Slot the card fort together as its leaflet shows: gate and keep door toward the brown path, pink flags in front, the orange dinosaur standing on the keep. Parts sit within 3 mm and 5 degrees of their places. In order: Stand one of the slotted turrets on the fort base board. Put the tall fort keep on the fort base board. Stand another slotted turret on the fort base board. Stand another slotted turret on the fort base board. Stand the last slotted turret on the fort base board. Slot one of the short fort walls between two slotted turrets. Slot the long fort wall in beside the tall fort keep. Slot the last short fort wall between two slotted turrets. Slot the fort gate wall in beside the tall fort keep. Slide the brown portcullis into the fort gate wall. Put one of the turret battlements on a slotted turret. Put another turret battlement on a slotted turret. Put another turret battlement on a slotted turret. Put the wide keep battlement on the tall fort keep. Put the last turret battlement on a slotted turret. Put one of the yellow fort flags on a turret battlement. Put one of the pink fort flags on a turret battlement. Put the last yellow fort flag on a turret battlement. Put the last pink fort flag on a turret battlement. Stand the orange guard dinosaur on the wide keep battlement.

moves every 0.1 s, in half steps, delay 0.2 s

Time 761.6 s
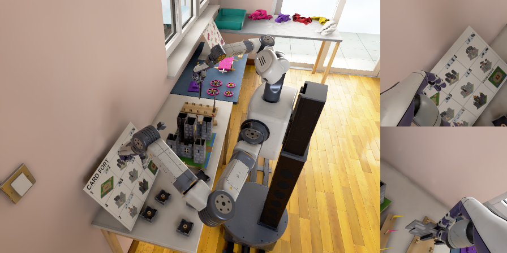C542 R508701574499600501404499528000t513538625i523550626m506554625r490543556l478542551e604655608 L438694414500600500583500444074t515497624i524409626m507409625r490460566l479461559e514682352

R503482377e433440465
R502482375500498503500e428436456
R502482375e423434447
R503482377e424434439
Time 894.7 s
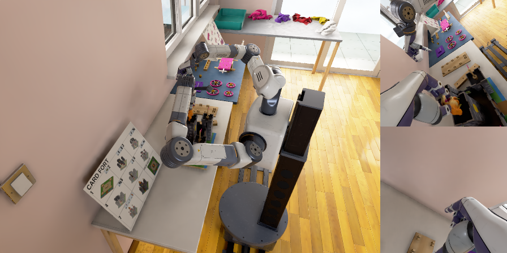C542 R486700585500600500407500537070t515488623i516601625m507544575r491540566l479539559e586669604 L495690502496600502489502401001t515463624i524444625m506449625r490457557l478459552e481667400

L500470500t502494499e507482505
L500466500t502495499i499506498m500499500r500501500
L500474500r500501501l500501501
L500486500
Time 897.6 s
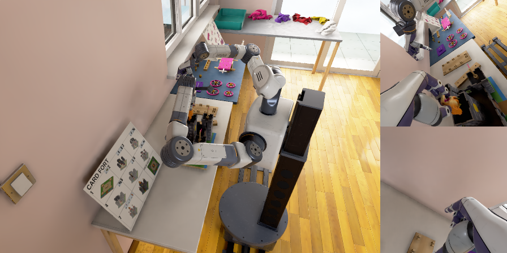C542 R486700585500600500407500537070t515488623i516601625m507544575r491540566l479539559e586669604 L495691502495600502491501400013t514469624i524439626m506442625r490458558l478459553e482667400

Lt500501500i500498500m500497500r500499503l501501503
Lr500500502
Lt500499500r500500502l500500502
Lm500501500l500500502
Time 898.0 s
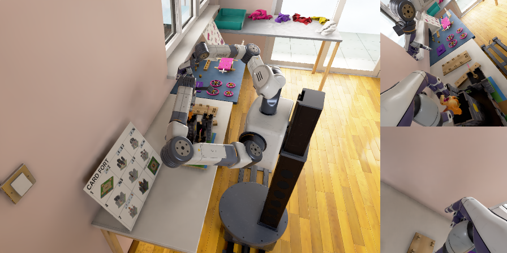C542 R486700585500600500407500537070t515488623i516601625m507544575r491540566l479539559e586669604 L495691502495600502491501400027t515474624i524432625m506432625r490458564l479461558e482667400

Lr500500502
Lr500501501l500500502
Lr500501501
hold
Lr500501501
hold
L500496500
L500478500
L500456500
L499432496e512470508
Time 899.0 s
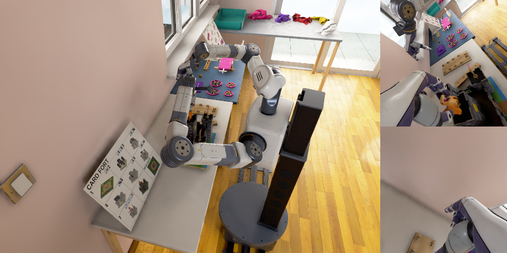C542 R486700585500600500407500537070t515488623i516601625m507544575r491540566l479539559e586669604 L495690502495600502491501400026t515474624i524432625m506433625r490460566l478461560e482666400

L500418487t500506500i500494500m500493500e517466504
L495420460499500498500t500518500i500482500m500482500e518478484
L491432431499500496500t500528500i500472500m500471500e517496464
L488452408498500494500t500531499i500470499m500469500e519510445
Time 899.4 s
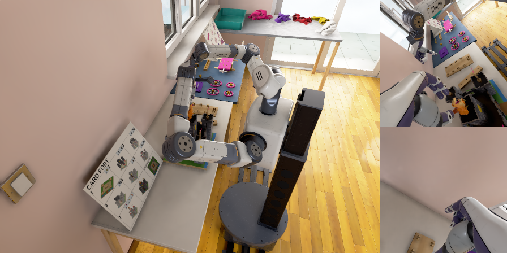C542 R486700585500600500407500537070t515488623i516601625m507544575r491540566l479539559e586669604 L495675499495600502491501400042t515481625i524424626m506425625r490460566l478461560e485661400

L486466404498500494500
L489478420498500494500
L493486446
L496494474
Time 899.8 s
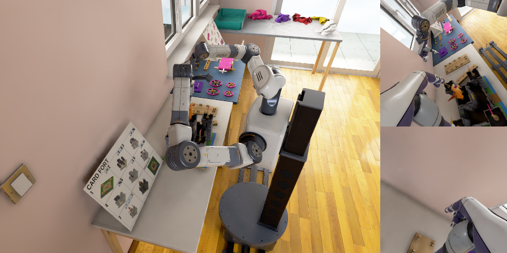C542 R486700585500600500407500537070t515488623i516601625m507544575r491540566l479539559e586669604 L493667481499600501491501400096t515511623i524396625m506394625r490460566l478461560e488664389

hold
L500500500
hold
hold
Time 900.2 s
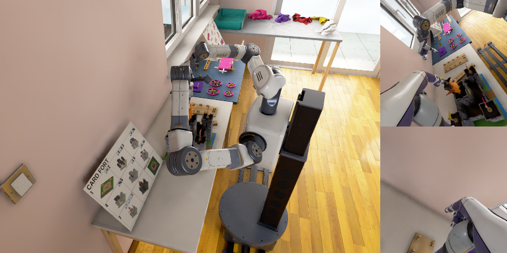C542 R486700585500600500407500537070t515488623i516601625m507544575r491540566l479539559e586669604 L492667478500600500491500400096t515512623i524396625m506394625r490460566l478461560e488665387

hold
L500500500
hold
hold
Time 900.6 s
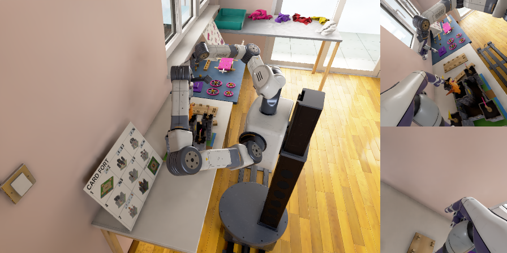C542 R486700585500600500407500537070t515488623i516601625m507544575r491540566l479539559e586669604 L492667478500600500491500400096t515512623i524396625m506394625r490460566l478461560e488665387

hold
hold
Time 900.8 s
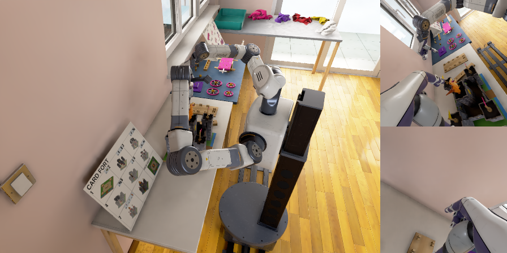C542 R486700585500600500407500537070t515488623i516601625m507544575r491540566l479539559e586669604 L492667478500600500491500400096t515512623i524396625m506394625r490460566l478461560e488665387

hold
hold
hold
hold
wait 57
done
